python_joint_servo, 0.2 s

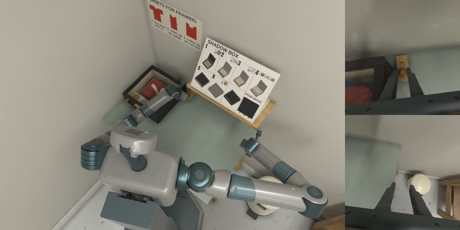R joints 94 93 -122 137 -132 67 -100, 392 -498 160, 31 -15 -94, -42 -91 1, 42. L joints 44 5 -48 70 25 -65 18, 782 -25 56, 51 -25 -82, -44 -90 0, 26. Torso joints 825. Base. Camera -207 -286 1565, 46 19 -87, 23 -97 -9
right.servo_j([1.648, 1.630, -2.137, 2.394, -2.312, 1.169, -1.750])
right.gripper.move(0.042)
left.servo_j([0.775, 0.089, -0.841, 1.218, 0.429, -1.139, 0.309])
left.gripper.move(0.026)
torso.move(0.825)
base.move(0.000, 0.000, 0.000)

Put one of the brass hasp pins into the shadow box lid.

left.servo_j([0.776, 0.082, -0.842, 1.193, 0.428, -1.121, 0.303])
